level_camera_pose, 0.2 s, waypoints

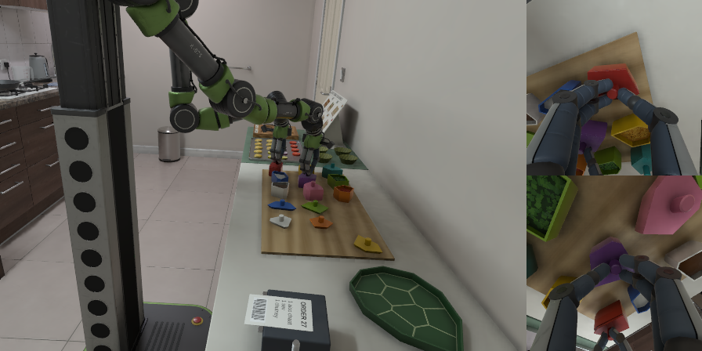R 200 440 1264, -6 99 -9, -60 -11 -79, 11, tips 0 -14 145, 12 15 146, -12 13 147. L 88 439 1379, -4 100 -8, 43 9 90, 5, tips 0 12 145, 12 -10 146, -12 -9 147. Base. Camera 1353, 2 35 94, 100 -6 0
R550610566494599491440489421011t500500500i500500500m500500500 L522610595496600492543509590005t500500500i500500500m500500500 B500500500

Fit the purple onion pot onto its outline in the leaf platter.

R550610566494599491440489421004t500502500i500496500m500496500 L522612595496600492543509590000t500493497i500507497m500504499
